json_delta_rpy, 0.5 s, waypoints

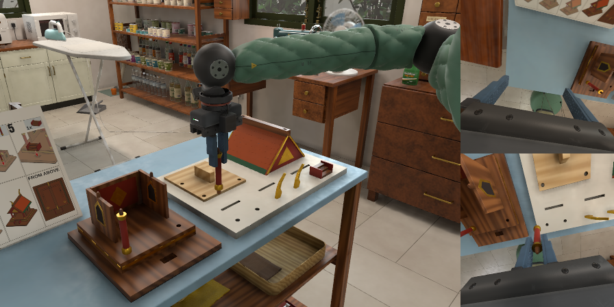R 698 -184 182, -1 0 -100, 4 -100 0, 18. L 757 325 277, 0 0 -100, 0 -100 0, 110. Camera 89 321 548, 68 -61 -41, -67 -74 -1

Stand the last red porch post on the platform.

{"right": {"position": {"x": 22.9, "y": 96.7, "z": -21.9}, "rotation": {"roll": 0.1, "pitch": 0.0, "yaw": 0.0}, "grip": 0.00}, "left": {"position": {"x": -0.2, "y": 0.4, "z": 0.3}, "rotation": {"roll": 0.0, "pitch": -0.1, "yaw": 0.0}}}
